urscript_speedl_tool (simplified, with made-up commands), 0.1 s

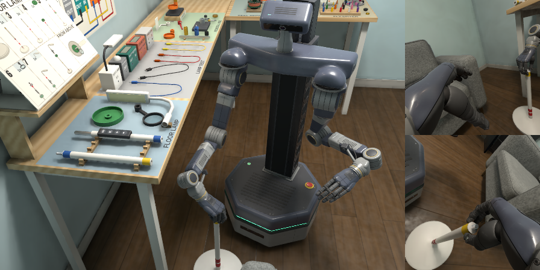R 3 1176 960, 0 100 0, 91 0 -42, 20, tips 15 30 125, 24 64 125, 6 65 125, -10 41 66, -21 39 59. L 433 1008 935, -63 77 -7, 54 50 68, 96, tips 15 12 123, 21 -106 124, 4 -106 125, -13 -107 122, -28 -104 102. Base. Camera 1604, -3 60 80, 100 5 0

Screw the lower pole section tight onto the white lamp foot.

right: speedl(in_tool([-0.004, 0.004, 0.000, 0.01, -0.04, 1.15]), a=5)
right: rq_move(249)
right: set_thumb([0.005, 0.046, -0.017])
right: set_index([0.001, -0.020, -0.004])
right: set_middle([-0.005, -0.022, -0.007])
right: set_ring([0.000, 0.000, 0.000])
right: set_little([0.000, 0.000, 0.000])
left: speedl(in_tool([0.000, 0.000, 0.000, 0.00, 0.00, 0.00]), a=5)
left: rq_move(0)
left: set_thumb([0.000, 0.000, 0.000])
left: set_index([0.000, 0.000, 0.000])
left: set_middle([0.000, 0.000, 0.000])
left: set_ring([0.000, 0.000, 0.000])
left: set_little([0.000, 0.000, 0.000])
set_base([0.000, 0.000, 0.00])
